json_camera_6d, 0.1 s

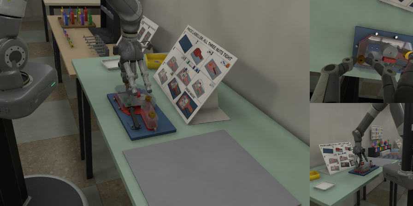R -111 -93 1129, -9 85 51, 50 48 -72, 20, tips 0 -24 175, 30 126 155, 0 20 178, -30 127 155. Base. Camera 1450, 9 -86 -51
{"arm": {"position": [-0.111, -0.093, 1.129], "rotation": [0.863, -0.190, 0.469, 0.498, 0.483, -0.720], "gripper": 0.020, "thumb": [0.000, -0.024, 0.175], "index": [0.030, 0.126, 0.155], "middle": [0.000, 0.020, 0.178], "ring": [-0.030, 0.127, 0.155]}, "base": [0.000, 0.000, 0.000]}

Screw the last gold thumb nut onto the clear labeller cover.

{"arm": {"position": [-0.112, -0.093, 1.129], "rotation": [0.992, 0.029, 0.124, 0.091, 0.519, -0.850], "gripper": 0.005, "thumb": [0.000, -0.015, 0.173], "index": [0.030, 0.126, 0.155], "middle": [0.000, 0.007, 0.173], "ring": [-0.030, 0.127, 0.155]}, "base": [0.000, 0.000, 0.000]}
